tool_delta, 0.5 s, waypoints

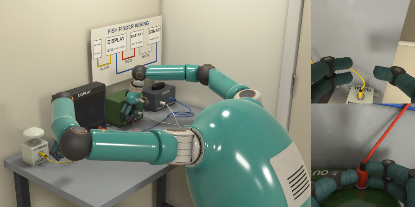R -115 832 2003, -22 98 3, -55 -9 -83, 8, tips 0 -14 129, 12 10 131, -12 11 131. L -312 771 1515, -4 96 26, -64 18 -75, 27, tips 0 22 129, 12 -22 131, -12 -22 131. Base. Camera 869, 0 35 94, 100 -1 0

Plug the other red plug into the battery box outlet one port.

R500499498500500500492t500517488i500485491m500485491 L499500501500500500501t500500500i500500500m500500500 B500500500
